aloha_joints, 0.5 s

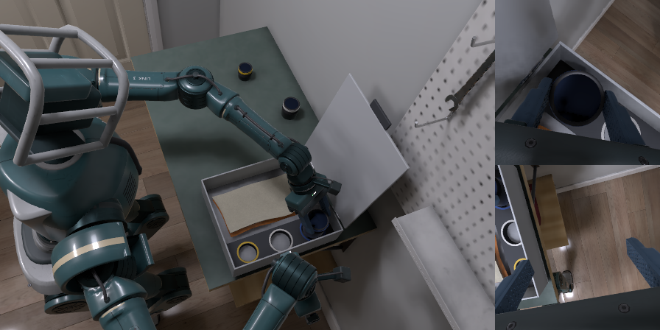R joints 109 82 -88 115 -87 95 -147, 407 -386 207, 26 1 -97, 0 -100 -1, 110. L joints 88 -13 -93 49 92 -52 -3, 555 -223 90, 24 -51 -82, -91 -42 -1, 59. Torso joints 316. Base. Camera 164 -510 1119, 24 42 -87, 93 -36 7
[1.533, -0.226, -1.626, 0.861, 1.601, -0.909, -0.058, 0.54, 1.901, 1.436, -1.530, 2.009, -1.510, 1.662, -2.559, 1.00, 0.316, 0.000, 0.000, 0.000]

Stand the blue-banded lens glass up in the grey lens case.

[1.509, -0.229, -1.635, 0.858, 1.584, -0.890, -0.056, 0.43, 1.901, 1.436, -1.530, 2.009, -1.510, 1.662, -2.559, 1.00, 0.316, 0.000, 0.000, 0.000]
